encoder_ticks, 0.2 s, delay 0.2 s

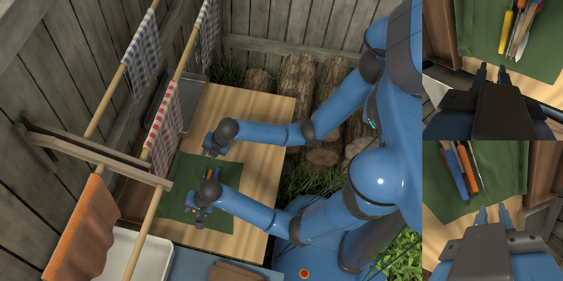R joints -23 18 97 -8 -95 -69, 574 -41 80, 36 0 -93, 93 0 36, 28. L joints -3 11 105 -1 -96 -87, 567 197 80, 35 0 -94, -94 0 -35, 28. Torso joints 662. Base. Camera 289 687 1423, 19 -50 -85, -96 -28 -5
1788,2249,3149,1957,967,1261,28,2018,2178,3247,2037,955,1053,28,662,0,0,2048

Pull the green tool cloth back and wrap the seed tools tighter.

1745,2177,3250,1962,887,1298,28,1998,2088,3360,2033,881,1071,28,662,0,0,2048
